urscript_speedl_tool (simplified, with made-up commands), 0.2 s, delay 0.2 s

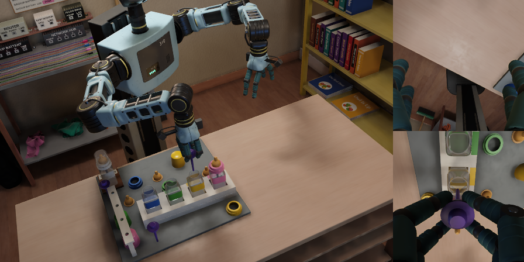R -120 876 927, 0 100 0, -38 0 93, 10, tips 19 -14 129, 19 12 130, -19 13 130, -19 -15 130. L 137 854 1249, 0 100 0, -60 0 -80, 112, tips 19 66 131, 19 -66 131, -19 -66 131, -19 66 131. Base. Camera 1107, -7 64 76, 99 11 0

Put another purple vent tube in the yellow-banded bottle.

right: speedl(in_tool([0.002, 0.002, 0.134, -0.02, -0.04, 0.00]), a=5)
right: rq_move(255)
right: set_thumb([0.000, 0.000, 0.000])
right: set_index([0.000, 0.000, 0.000])
right: set_middle([0.000, 0.000, 0.000])
right: set_ring([0.000, 0.000, 0.000])
left: speedl(in_tool([0.000, 0.000, 0.000, 0.00, 0.00, 0.00]), a=5)
left: rq_move(0)
left: set_thumb([0.000, 0.000, 0.000])
left: set_index([0.000, 0.000, 0.000])
left: set_middle([0.000, 0.000, 0.000])
left: set_ring([0.000, 0.000, 0.000])
set_base([0.000, 0.000, 0.00])
